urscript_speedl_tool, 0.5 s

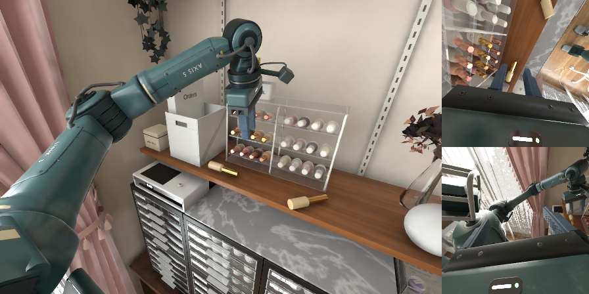R 237 -28 116, -97 18 19, 20 1 98, 110. L 70 192 472, 15 97 20, -41 24 -88, 35. Camera 372, 0 46 89, 100 0 0

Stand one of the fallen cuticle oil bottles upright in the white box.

speedl(in_tool([0.000, 0.000, 0.000, 0.00, 0.00, 0.00]), a=5) # right
rq_move(0) # right
speedl(in_tool([-0.069, -0.007, 0.152, -0.13, -0.67, 0.23]), a=5) # left
rq_move(174) # left
